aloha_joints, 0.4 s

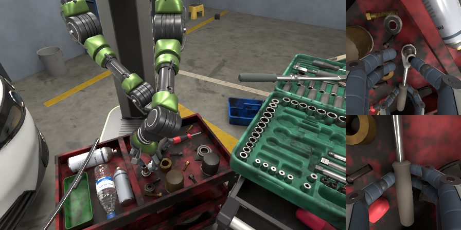R joints -50 17 49 12 -25 148, 426 166 542, 16 -6 -98, -36 -93 0, 19, tips 0 -19 145, 12 17 146, -12 17 146. L joints -3 24 50 38 -88 66, 561 130 604, 0 0 -100, -34 -94 0, 23, tips 0 21 146, 12 -19 146, -12 -19 146. Torso joints 547. Camera 990 221 1205, -75 0 -66, 1 100 -1
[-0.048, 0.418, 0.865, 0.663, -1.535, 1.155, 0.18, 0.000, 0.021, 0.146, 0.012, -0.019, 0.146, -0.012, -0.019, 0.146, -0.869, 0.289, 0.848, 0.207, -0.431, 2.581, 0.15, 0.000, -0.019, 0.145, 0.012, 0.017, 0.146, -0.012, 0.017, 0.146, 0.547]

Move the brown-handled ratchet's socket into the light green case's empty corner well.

[-0.075, 0.411, 0.848, 0.670, -1.500, 1.161, 0.18, 0.000, 0.020, 0.146, 0.012, -0.020, 0.146, -0.012, -0.020, 0.146, -0.869, 0.287, 0.853, 0.206, -0.434, 2.583, 0.03, 0.000, 0.006, 0.133, 0.012, -0.004, 0.137, -0.012, -0.003, 0.138, 0.547]
